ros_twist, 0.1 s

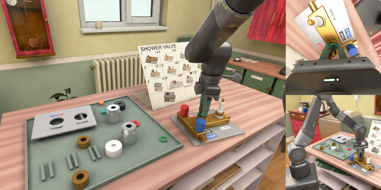R 531 26 75, 0 0 -100, -100 4 0, 29. Base. Camera -36 252 418, 89 1 -45, 3 -100 3

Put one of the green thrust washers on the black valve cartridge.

twist: {linear: {x: 0.001, y: -0.001, z: 0.005}, angular: {x: 0.00, y: 0.00, z: 0.00}}
gripper: {position: 0.039}
cmd_vel: {linear: {x: 0.000, y: 0.000}, angular: {z: 0.00}}
